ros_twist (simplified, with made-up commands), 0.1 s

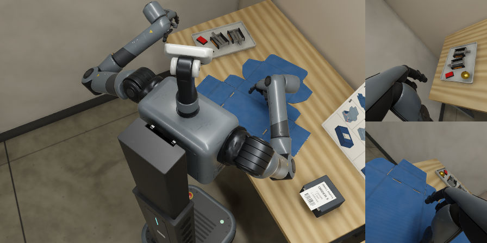R 541 -6 880, 1 0 -100, 23 97 0, 71, tips 17 -13 122, 29 105 124, 6 44 75, -13 40 67. L 463 460 1088, 3 9 -100, -95 -31 -5, 71, tips 17 13 122, 29 -105 124, 6 -43 75, -13 -40 67. Base. Camera -396 -409 2219, 39 38 -84, 65 -76 -5

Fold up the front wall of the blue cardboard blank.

right_twist: {linear: {x: 0.000, y: 0.000, z: 0.000}, angular: {x: 0.00, y: 0.00, z: 0.00}}
right_gripper: {position: 0.070}
right_thumb: {thumb_x: 0.000, thumb_y: 0.000, thumb_z: 0.000}
right_index: {index_x: 0.000, index_y: 0.000, index_z: 0.000}
right_middle: {middle_x: 0.000, middle_y: 0.000, middle_z: 0.000}
right_ring: {ring_x: 0.000, ring_y: 0.000, ring_z: 0.000}
left_twist: {linear: {x: 0.090, y: -0.081, z: -0.152}, angular: {x: 0.28, y: -0.28, z: 0.23}}
left_gripper: {position: 0.071}
left_thumb: {thumb_x: 0.000, thumb_y: 0.000, thumb_z: 0.000}
left_index: {index_x: 0.000, index_y: 0.000, index_z: 0.000}
left_middle: {middle_x: 0.000, middle_y: 0.000, middle_z: 0.000}
left_ring: {ring_x: 0.000, ring_y: 0.000, ring_z: 0.000}
cmd_vel: {linear: {x: 0.000, y: 0.000}, angular: {z: 0.00}}
